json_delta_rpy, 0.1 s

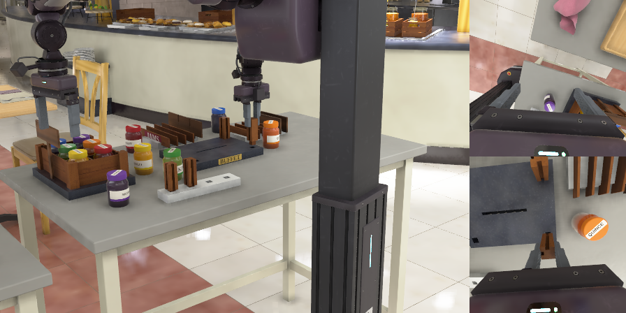R 412 -300 107, 0 1 -100, -22 -98 -1, 25. L 400 422 244, 0 0 -100, 100 -2 0, 110. Base. Camera -779 1222 586, 61 -74 -29, -77 -63 -2

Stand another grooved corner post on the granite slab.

{"right": {"position": {"x": 0.5, "y": 0.1, "z": -3.0}, "grip": 0.14}}
